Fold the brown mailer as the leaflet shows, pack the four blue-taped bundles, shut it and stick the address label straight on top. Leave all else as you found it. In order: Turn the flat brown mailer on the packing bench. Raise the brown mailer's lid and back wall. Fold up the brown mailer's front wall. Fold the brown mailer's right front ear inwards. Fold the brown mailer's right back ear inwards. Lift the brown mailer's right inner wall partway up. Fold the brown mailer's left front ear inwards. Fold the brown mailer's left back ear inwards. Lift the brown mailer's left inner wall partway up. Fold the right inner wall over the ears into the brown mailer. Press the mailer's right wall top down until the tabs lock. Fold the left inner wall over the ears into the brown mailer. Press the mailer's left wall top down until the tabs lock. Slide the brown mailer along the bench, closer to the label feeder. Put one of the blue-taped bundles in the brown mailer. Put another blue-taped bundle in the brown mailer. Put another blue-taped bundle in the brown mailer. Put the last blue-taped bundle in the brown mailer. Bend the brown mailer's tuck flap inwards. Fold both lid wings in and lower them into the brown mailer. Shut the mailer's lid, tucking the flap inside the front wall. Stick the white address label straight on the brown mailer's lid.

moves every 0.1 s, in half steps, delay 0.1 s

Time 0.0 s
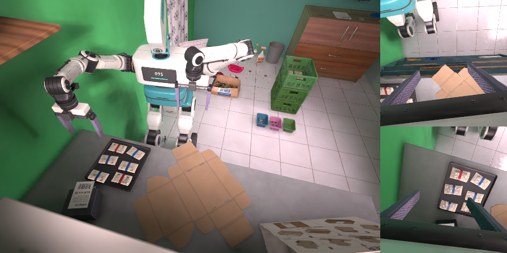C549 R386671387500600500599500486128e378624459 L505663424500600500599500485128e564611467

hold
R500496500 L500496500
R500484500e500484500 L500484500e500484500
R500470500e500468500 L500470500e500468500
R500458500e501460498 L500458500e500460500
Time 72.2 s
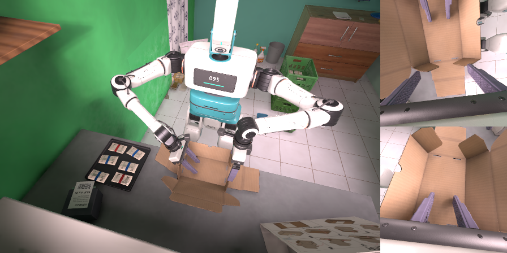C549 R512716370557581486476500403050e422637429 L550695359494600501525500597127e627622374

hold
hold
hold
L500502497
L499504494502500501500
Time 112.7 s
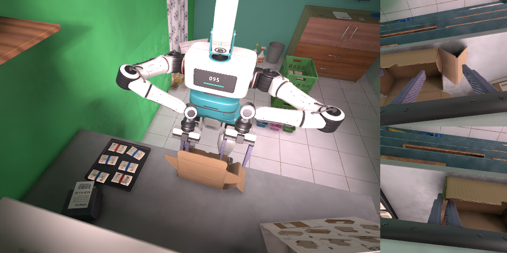C549 R494712377488589457596499472009e437617419 L553696367484591461596504471100e638631380

L547464476523504510500
L553474465527506511500
L557476461528506512500
L553478463526504513500
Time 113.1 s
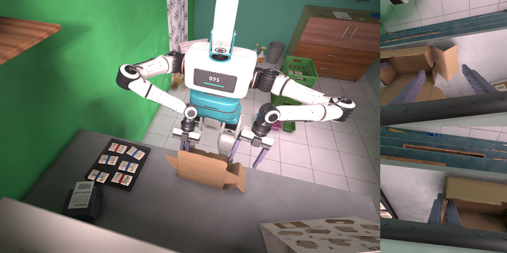C549 R494712377488589457596499472009e437617419 L564689360475595480594518470100e654631393

L533486478515502510500
L511496493
hold
hold
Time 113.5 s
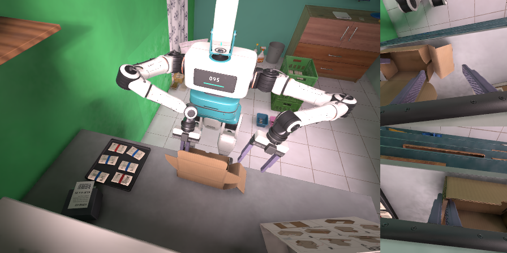C549 R494712377488589457596499472009e437617419 L568687357471595487592525470100e656632397

hold
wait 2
R500498500
hold
hold
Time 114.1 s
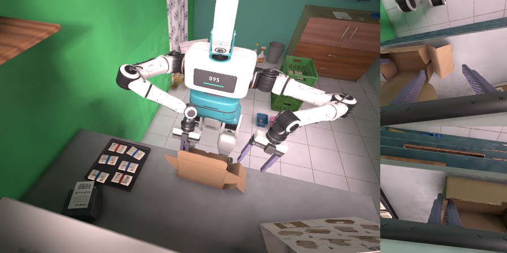C549 R494712377487589457596500472009e437617419 L569687357471595487592524470100e656632397

hold
L504508495516476502528
L507518491532450505500
L509522489538440507500
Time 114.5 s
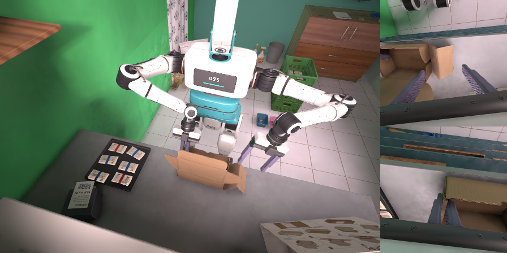C549 R494712377487589457596500471009e437617419 L569689356471595493596528491108e655632396

L510520490537440509500e497502498
L509520492535440507500
L509520489535440507500
L509522489536442506500
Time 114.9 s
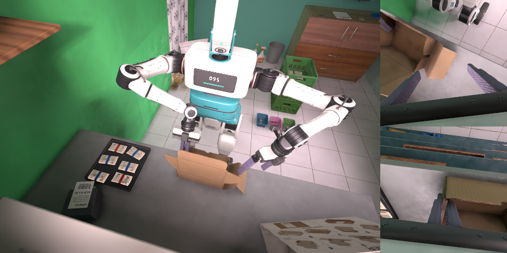C549 R494712377487589457596500471009e437617419 L571694354466594505586529543128e655633395

L510520490536442506500
L509520492535440507500
L507520491535440507500
L506524492533444506500
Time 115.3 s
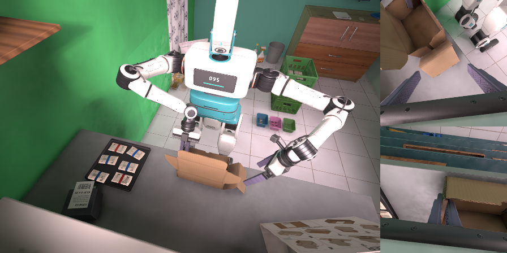C549 R494712377487589457596500472009e437617419 L573698352457589514555514582128e656635396

L501530493531450506500
L486546499522464505500e500506497
L472558506510480503500e490504487
L477540507504492501500e492506491
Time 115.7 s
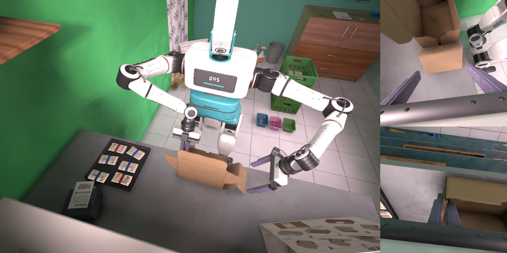C549 R494712377487589457596500471009e437617419 L570708351449585515529500596128e655637395

hold
R500500500
hold
hold
hold
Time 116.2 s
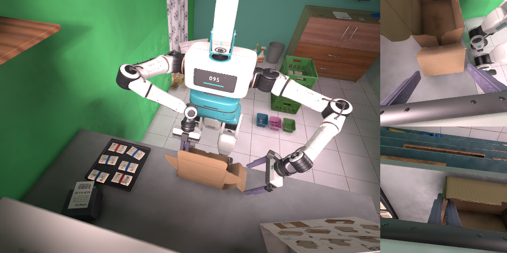C549 R494712377487589457596500472009e437617419 L569710352449585515528500596128e655638395

hold
L498498499
hold
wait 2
L494510501
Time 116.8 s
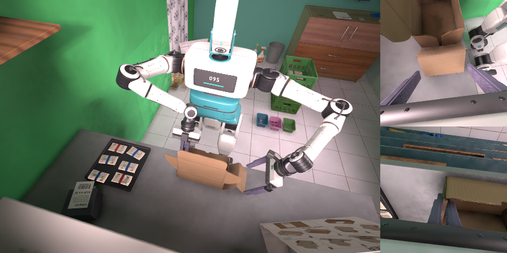C549 R494712377487589457596500472009e437617419 L569709352449585515528500596128e655638395

L489520504
L486524504
L488520503
L493514502
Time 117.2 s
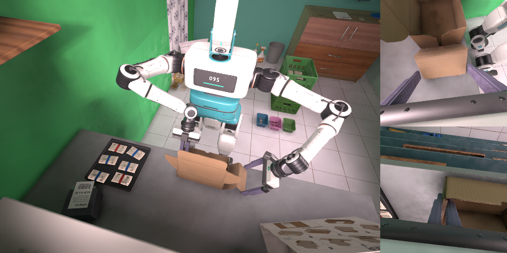C549 R494712377487589457596500471009e437617419 L567714352449585516529500596128e653639393

hold
hold
L500498500500500500489
hold
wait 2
